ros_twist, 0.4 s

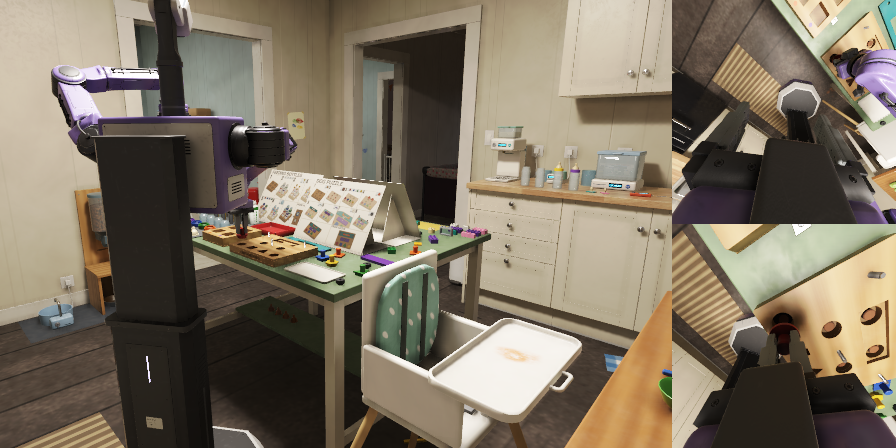R 547 43 93, -1 -1 -100, 63 -78 0, 19. L 475 254 460, 0 0 -100, 0 -100 0, 94. Base. Camera -1031 -641 504, 96 18 -22, 18 -98 0

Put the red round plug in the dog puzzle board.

right_twist: {linear: {x: 0.001, y: 0.002, z: -0.018}, angular: {x: 0.00, y: 0.00, z: 0.00}}
right_gripper: {position: 0.000}
left_twist: {linear: {x: 0.000, y: 0.000, z: 0.000}, angular: {x: 0.00, y: 0.00, z: 0.00}}
left_gripper: {position: 0.094}
cmd_vel: {linear: {x: 0.000, y: 0.000}, angular: {z: 0.000}}
